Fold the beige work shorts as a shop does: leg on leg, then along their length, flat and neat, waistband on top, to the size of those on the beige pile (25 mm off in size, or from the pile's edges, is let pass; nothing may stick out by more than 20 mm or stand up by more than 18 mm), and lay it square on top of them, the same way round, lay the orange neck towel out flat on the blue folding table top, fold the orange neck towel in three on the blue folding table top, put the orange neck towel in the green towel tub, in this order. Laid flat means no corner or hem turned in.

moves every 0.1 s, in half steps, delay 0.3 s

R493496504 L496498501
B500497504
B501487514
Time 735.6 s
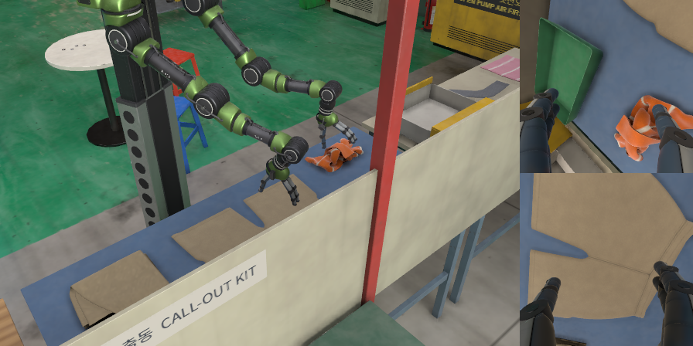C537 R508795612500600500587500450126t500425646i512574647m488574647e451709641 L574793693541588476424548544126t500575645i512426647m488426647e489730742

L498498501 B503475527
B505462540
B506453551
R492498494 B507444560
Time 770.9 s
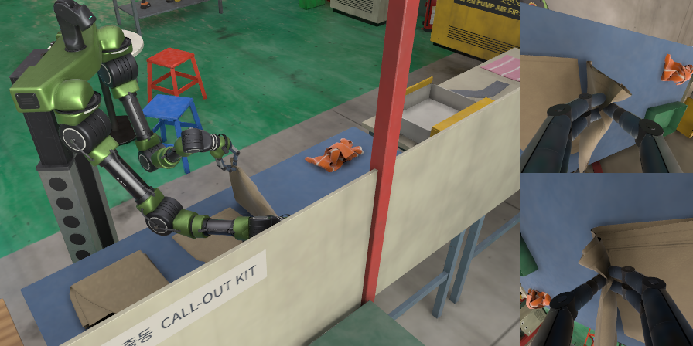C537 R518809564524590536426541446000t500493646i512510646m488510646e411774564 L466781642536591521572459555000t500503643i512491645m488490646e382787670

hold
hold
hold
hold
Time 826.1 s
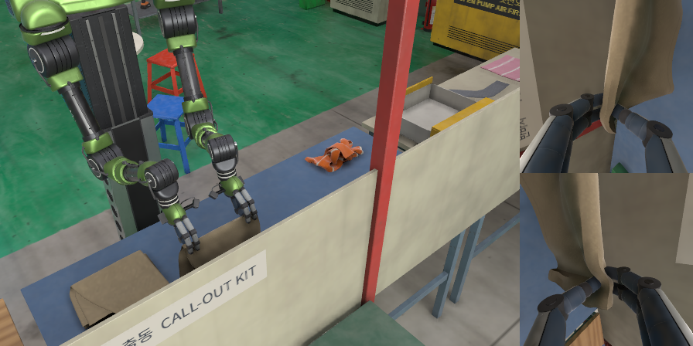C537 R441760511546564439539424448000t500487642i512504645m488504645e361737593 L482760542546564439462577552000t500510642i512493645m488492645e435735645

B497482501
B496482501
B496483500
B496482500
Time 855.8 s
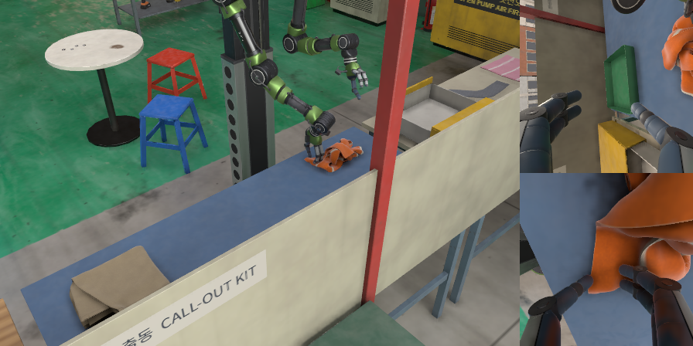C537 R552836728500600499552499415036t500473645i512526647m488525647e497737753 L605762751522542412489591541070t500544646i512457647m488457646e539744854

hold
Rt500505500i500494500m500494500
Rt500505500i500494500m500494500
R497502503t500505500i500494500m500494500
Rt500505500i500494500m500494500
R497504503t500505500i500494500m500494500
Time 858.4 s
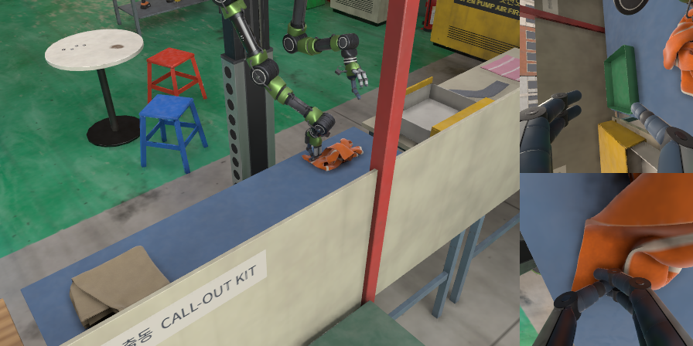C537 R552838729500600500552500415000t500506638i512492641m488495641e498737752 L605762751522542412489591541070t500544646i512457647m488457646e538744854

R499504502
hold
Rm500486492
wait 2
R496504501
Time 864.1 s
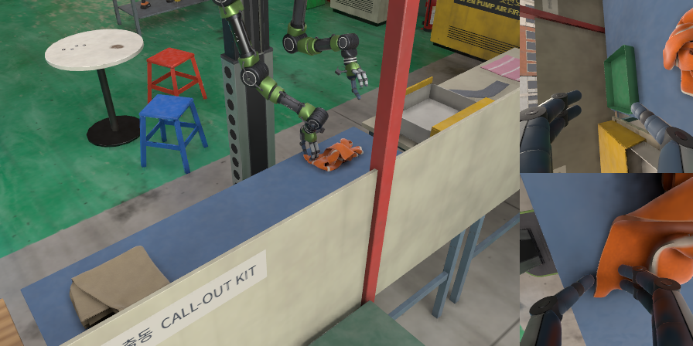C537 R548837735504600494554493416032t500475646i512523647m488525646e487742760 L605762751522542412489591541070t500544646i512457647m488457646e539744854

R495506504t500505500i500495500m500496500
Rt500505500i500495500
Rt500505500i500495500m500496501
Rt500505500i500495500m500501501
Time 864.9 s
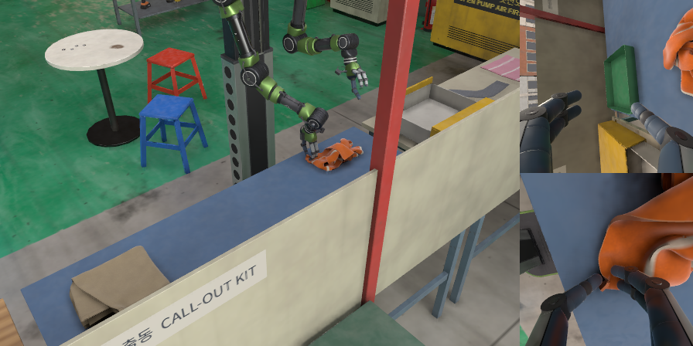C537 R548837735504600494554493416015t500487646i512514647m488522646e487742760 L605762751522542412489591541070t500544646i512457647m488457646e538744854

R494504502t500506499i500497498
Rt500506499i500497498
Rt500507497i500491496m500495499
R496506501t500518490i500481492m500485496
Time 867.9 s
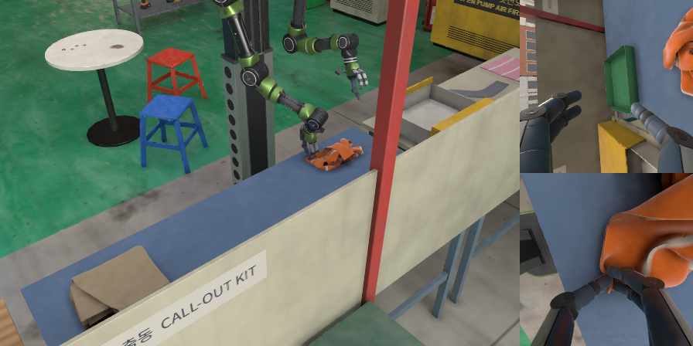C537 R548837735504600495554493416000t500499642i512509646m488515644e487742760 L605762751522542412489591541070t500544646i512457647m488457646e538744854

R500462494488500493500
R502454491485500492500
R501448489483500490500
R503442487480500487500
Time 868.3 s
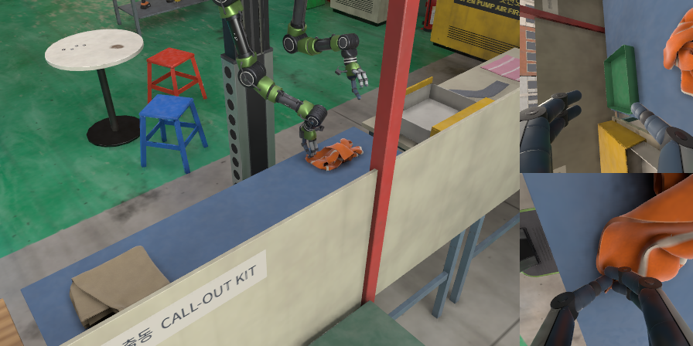C537 R548833734507599490554488417000t500500642i512506646m488514644e483743763 L605762751522542412489591541070t500544646i512457647m488457646e538744854

R504436484477500485500
R504432482475500484500
R502426479473500485500
R504422476471500483500
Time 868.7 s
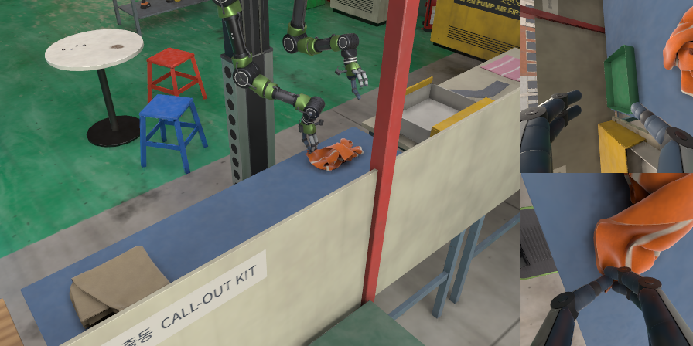C537 R549824732513597480553476418000t500500642i512505646m488514644e476745767 L605762751522542412489591541070t500544646i512457647m488457646e538744854

R504418470471500483500
R506418467472500483500
R504418462475500484500
R504420460475500486500
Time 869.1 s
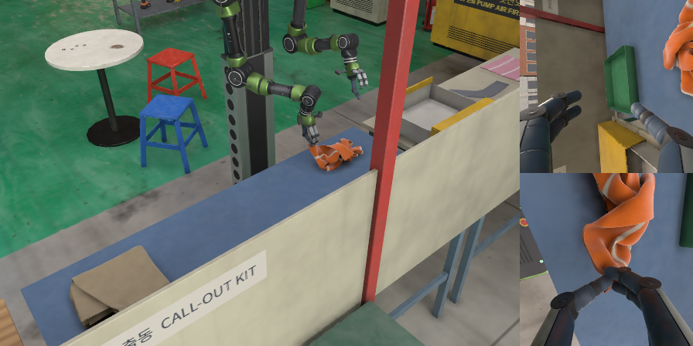C537 R550812728522591466550459423000t500500641i512505646m488514644e469746771 L605762751522542412489591541070t500544646i512457647m488457646e538744854

R502422454475500486500t500523484
R501424452475500486500
R501424450477500484500
R500424448477500484500
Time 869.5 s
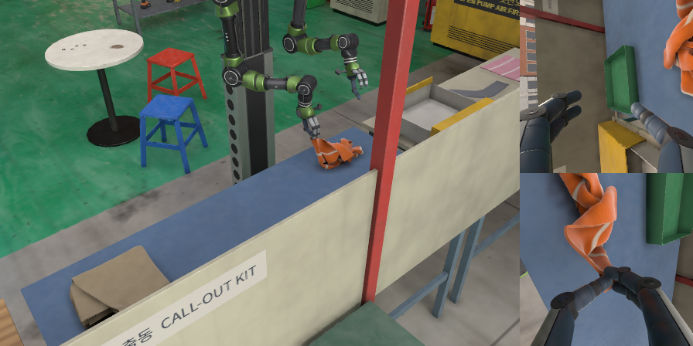C537 R551799721529584454546445430000t500500641i512505646m488514644e465746772 L605762751522542412489591541070t500544646i512457647m488457646e539744854

R498426447475500486500m500481492
R498426447475500486500
R498428447475500486500
R498428447477500485500
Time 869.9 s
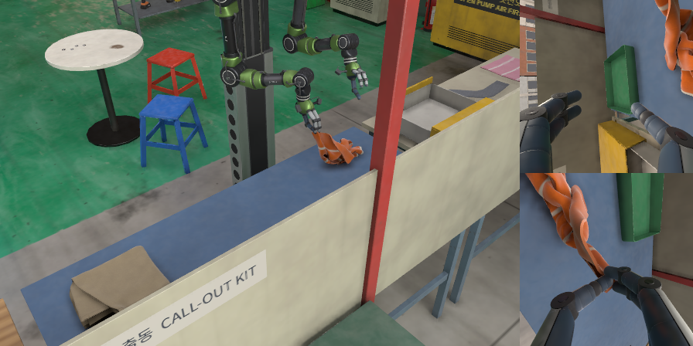C537 R552787712536575444541433438000t500500641i512505646m488514644e464746773 L605762751522542412489591541070t500544646i512457647m488457646e538744854

R496428447477500485500
R496426447475500486500
R496424447477500485500
R496424449478502487500
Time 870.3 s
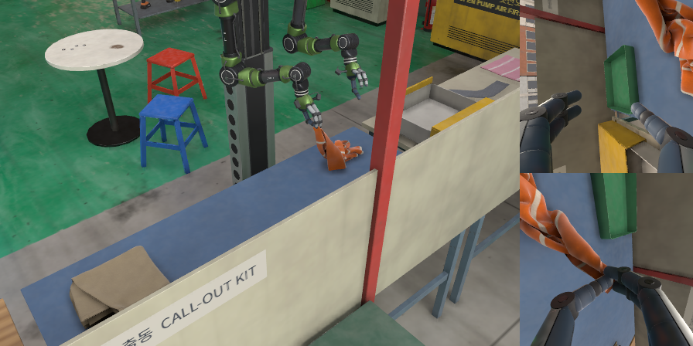C537 R552776703542564436535423447000t500500641i512505646m488514644e463746774 L605762751522542412489591541070t500544646i512457647m488457646e538744854

R496422449480502489500
R495424450483502490500
R495424450485502490500
R493424450485500490500
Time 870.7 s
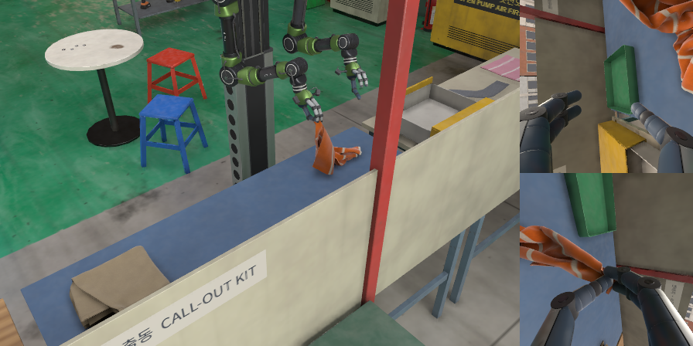C537 R552765696545554429530416455000t500500641i512505645m488514644e463746773 L605762751522542412489591541070t500544646i512457647m488457646e538744854

R492424448483500490500t500523484
R490424449483500490500
R490424449483502490500
R491424451485502490500
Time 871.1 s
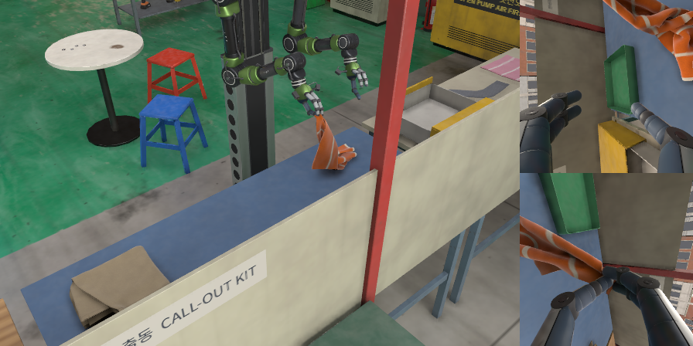C537 R551752686548544424524410463000t500501641i512504645m488514644e466746771 L605762750522542412489591541070t500544646i512457647m488457646e538744854

R491428453485502492500
R492434455485502492500
R491440459488502493500
R492444463488502493500
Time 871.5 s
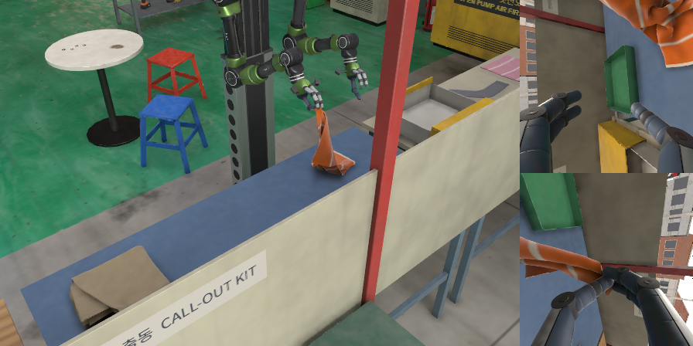C537 R550740678550535421519406471000t500501641i512504645m488514645e470746768 L605762751522542412489591541070t500544646i512457647m488457646e538744854

R491448467490500492500
R492454471490500494500
R493460475490500494500
R494464479
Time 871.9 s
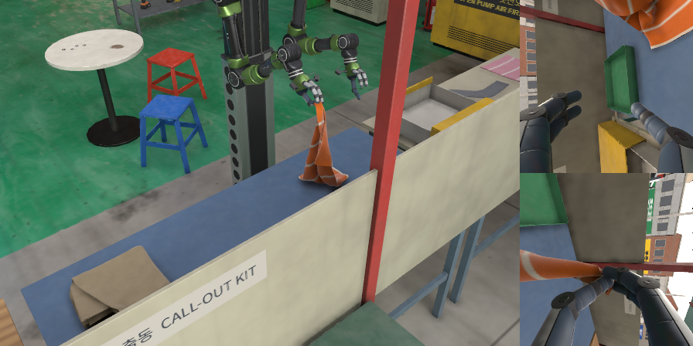C537 R549731671551528418515404477000t500501641i512504645m488514645e472745764 L605762750522542412489591541070t500544646i512457647m488457646e538744854

R495470481493502496500
R494474485
R495482491
R497490497498500499500
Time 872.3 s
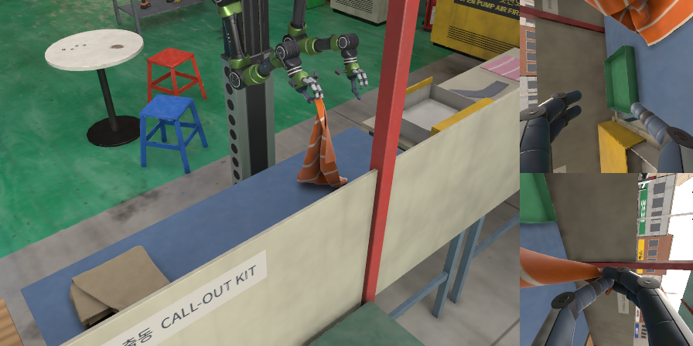C537 R548725667551523417513403481000t500501641i512504645m488514645e474745761 L605762750522542412489591541070t500544646i512457647m488457646e538744854

hold
hold
hold
hold
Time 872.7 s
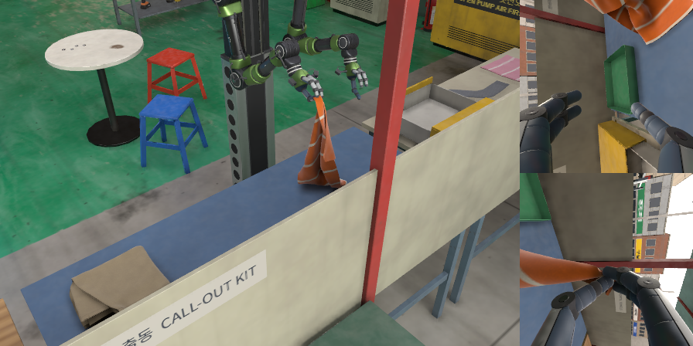C537 R548723666551522417512402482000t500501641i512504645m488514645e475744761 L605762750522542412489591541070t500544646i512457647m488457646e538744854

hold
R499498502
R497496503
hold
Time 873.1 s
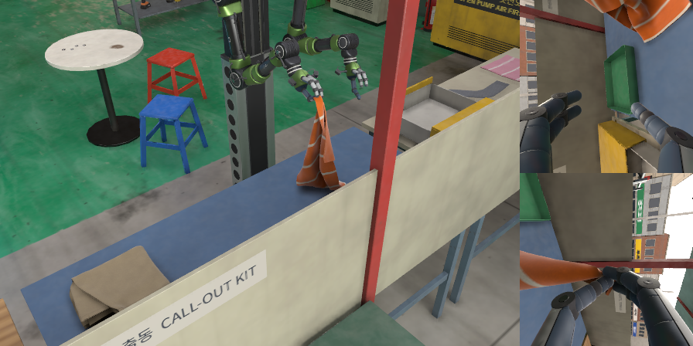C537 R548723666551521417512402482000t500501641i512504645m488514645e475744761 L605762751522542412489591541070t500544646i512457647m488457646e538744854

hold
R499498502
hold
hold
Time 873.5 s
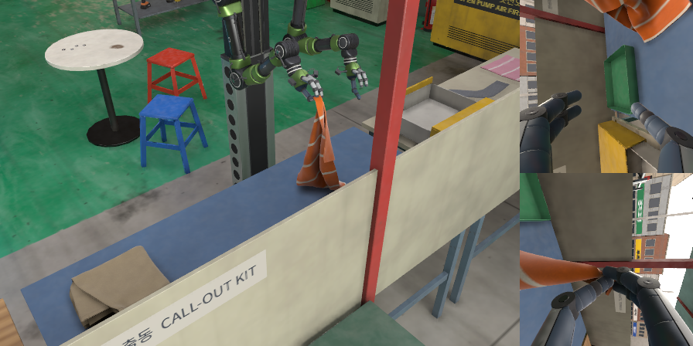C537 R548723666551521417512402482000t500501641i512504645m488514645e475744761 L605762750522542412489591541070t500544646i512457647m488457646e538744854

hold
hold
hold
hold
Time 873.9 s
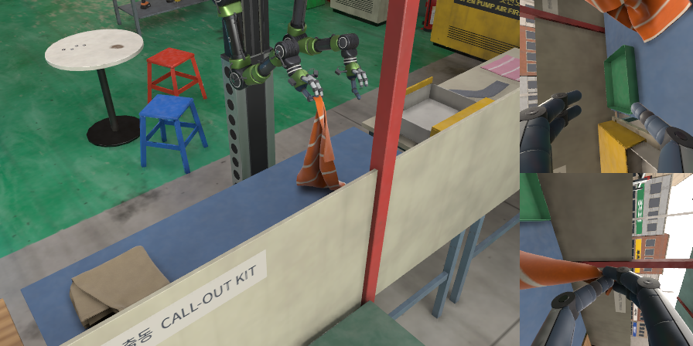C537 R548723666551521417512402482000t500501641i512504645m488514645e475744761 L605762750522542412489591541070t500544646i512457647m488457646e538744854

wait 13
R498494501
R499488496
R500482494499500498500
R500478492
R499474490498500499500
R499470488
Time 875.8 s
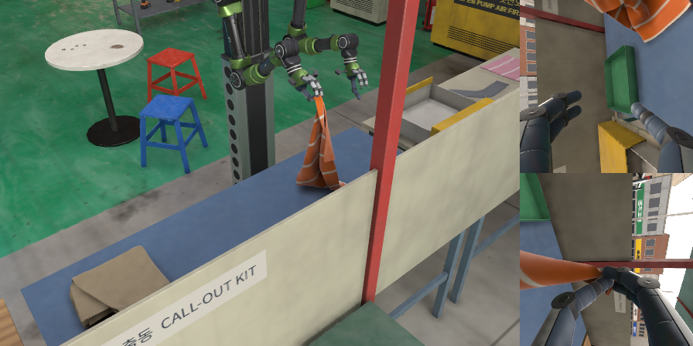C537 R548722665551521417512402483000t500501641i512504645m488514645e475744760 L605762751522542412489591541070t500544646i512457647m488457646e538744854

R500464485497500497500
R500462484497500497500
R499458482495500497500
R501454481
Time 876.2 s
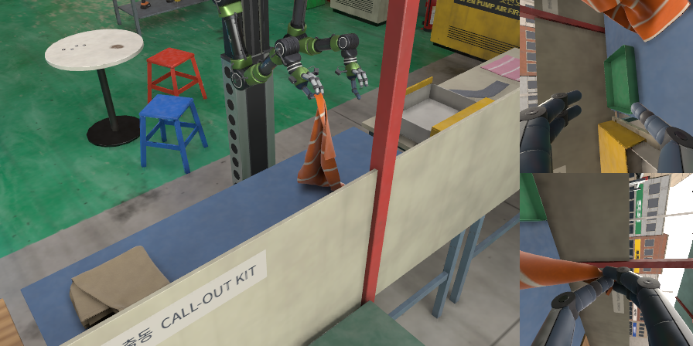C537 R548718664551520417511402483000t500501641i512504645m488514645e477744758 L605762750522542412489591541070t500544646i512457647m488457646e538744854

R501450479495500497500
R502446477495500497500
R501444475495500497500
R501440473495500497500
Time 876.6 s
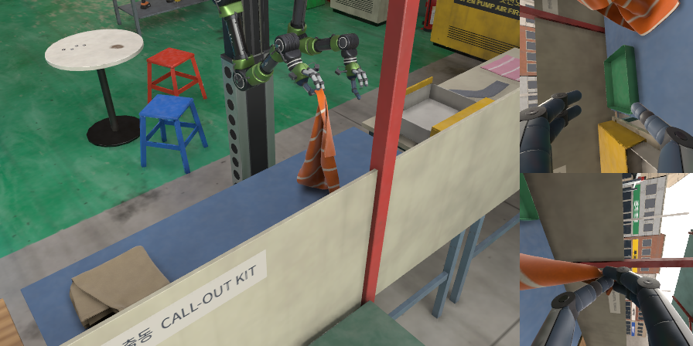C537 R548712661552518416510402485000t500501641i512504645m488515645e480742754 L605762750522542412489591541070t500544646i512457647m488457646e538744854

R501438473495500495500
R503438472495500495500
R503438472495500495500
R502436470495500497500
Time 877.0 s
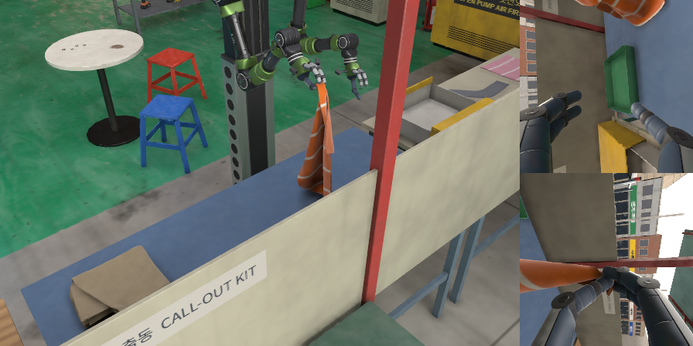C537 R549702656552515416508401488000t500501641i512504645m488515645e485739746 L605762750522542412489591541070t500544646i512457647m488457646e538744854

R500438471495500497500m500480491
R501438473495500497500
R501438473495500495500
R501436473495500495500
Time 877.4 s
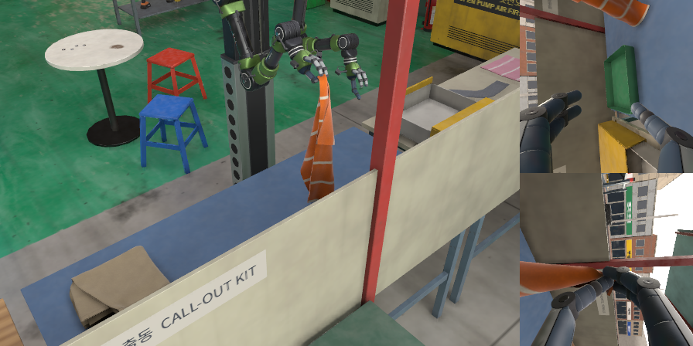C537 R550693651552512416506401490000t500501641i512504645m488515645e489735739 L605762750522542412489591541070t500544646i512457647m488457646e538744854

R501436473495500495500
R501438473495500497500
R501440473495500497500
R501442475495500497500
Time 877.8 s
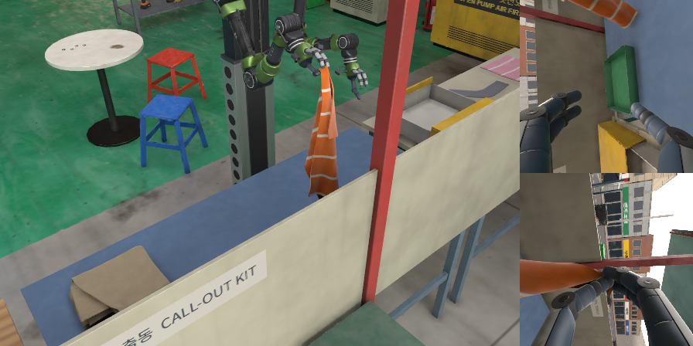C537 R550684647553509415504400492000t500501641i512504645m488514645e492732733 L605762750522542412489591541070t500544646i512457647m488457646e538744854

R502444477495500497500
R502448479495500497500
R501452481495500497500
R501456481495500497500
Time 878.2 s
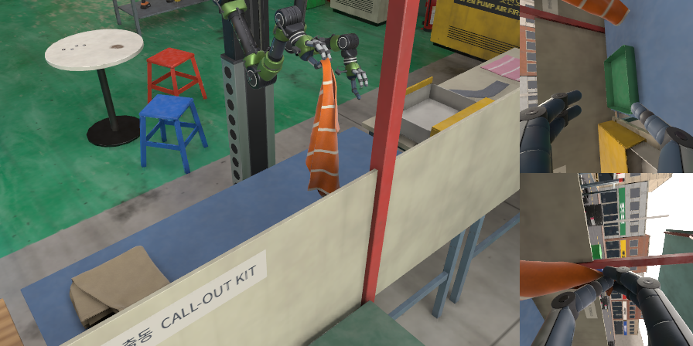C537 R551674641553505415503400495000t500501641i512504645m488514645e496726725 L605762750522542412489591541070t500544646i512457647m488457646e538744854

R500460484
R500462485497500497500
R499468488
R499470490498500499500
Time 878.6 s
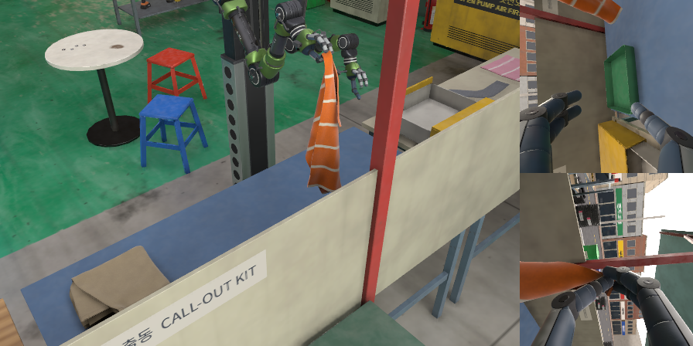C537 R551666638553503415501400498000t500501641i512504645m488514645e498721720 L605762750522542412489591541070t500544646i512457647m488457646e538744854

R500476492498500499500
R500478494
R499486496498500499500
hold
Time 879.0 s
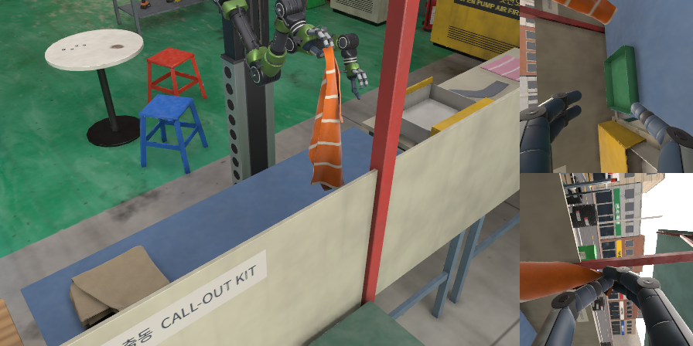C537 R552662635553501415500400499000t500501641i512504645m488514645e499718717 L605762750522542412489591541070t500544646i512457647m488457646e538744854

hold
hold
hold
hold
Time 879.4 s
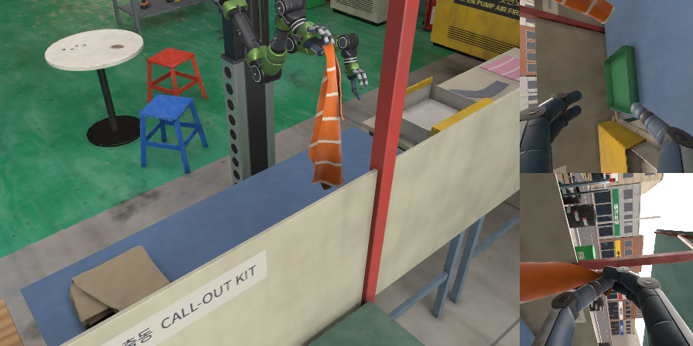C537 R552660634553500415500400500000t500501641i512504645m488514645e500717717 L605762750522542412489591541070t500544646i512457647m488457646e538744854

hold
hold
hold
hold
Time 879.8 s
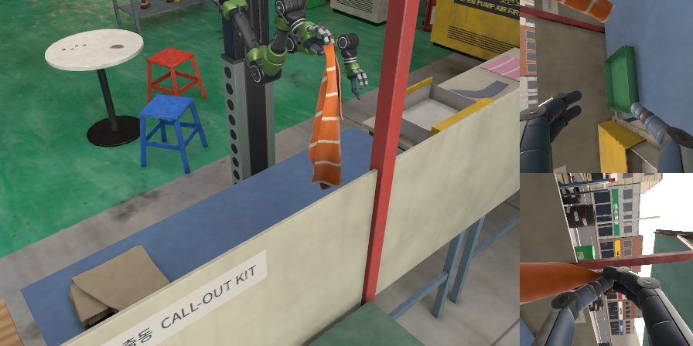C537 R552660634553500415500400500000t500501641i512504645m488514645e500717717 L605762750522542412489591541070t500544646i512457647m488457646e538744854

hold
hold
hold
hold
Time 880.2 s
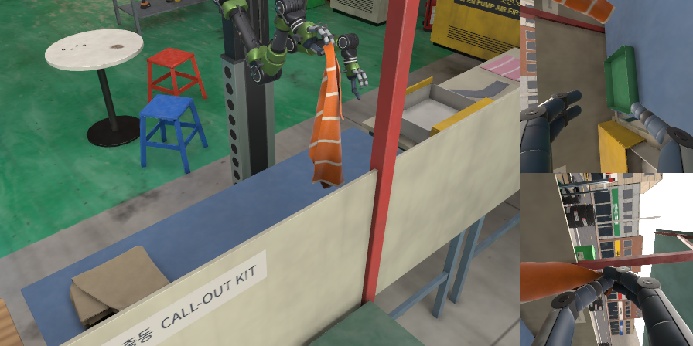C537 R552660634553500415500400500000t500501641i512504645m488514645e500717717 L605762750522542412489591541070t500544646i512457647m488457646e538744854

hold
hold
hold
hold
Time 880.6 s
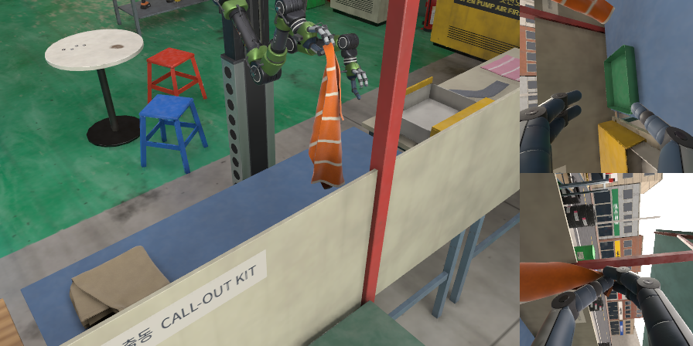C537 R552660634553500415500400500000t500501641i512504645m488514645e500717717 L605762750522542412489591541070t500544646i512457647m488457646e538744854

hold
hold
hold
hold
hold
